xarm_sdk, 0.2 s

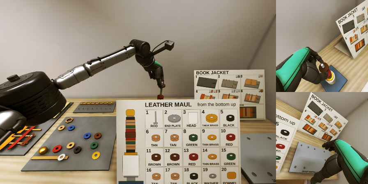R 379 -425 251, 0 0 -100, 97 -26 0, 96, tips 15 -12 123, 21 106 124, 4 106 125, -13 107 122, -28 104 102. L 647 -76 238, -11 -32 -94, -96 29 1, 17, tips 15 -26 124, 15 -71 125, 6 -45 63, -10 -42 56, -22 -42 51. Base. Camera 157 6 466, 87 6 -49, 7 -100 -1
right.set_servo_cartesian([378.7, -425.3, 251.1, -179.7, 0.0, 74.9])
right.set_gripper_position(850)
right.move_thumb(15.0, -12.0, 123.1)
right.move_index(21.1, 105.6, 124.2)
right.move_middle(3.9, 106.3, 125.3)
right.move_ring(-12.5, 106.7, 121.6)
right.move_little(-28.1, 104.4, 102.2)
left.set_servo_cartesian([646.8, -76.2, 238.3, 179.5, -19.8, -106.8])
left.set_gripper_position(147)
left.move_thumb(15.0, -26.4, 124.1)
left.move_index(15.0, -71.3, 125.3)
left.move_middle(6.2, -44.8, 62.6)
left.move_ring(-10.4, -42.2, 56.3)
left.move_little(-21.9, -41.7, 51.3)
base.move(0.0, 0.0, 0.0)

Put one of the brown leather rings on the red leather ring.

right.set_servo_cartesian([378.9, -425.3, 251.2, -179.7, 0.0, 74.9])
left.set_servo_cartesian([646.3, -74.9, 213.7, 179.2, -26.3, -106.7])
left.set_gripper_position(13)
left.move_thumb(16.0, -34.2, 122.0)
left.move_index(16.0, -63.0, 123.8)
left.move_ring(-10.6, -42.5, 56.0)
left.move_little(-21.2, -40.8, 52.0)
base.move(0.1, 0.0, 0.0)
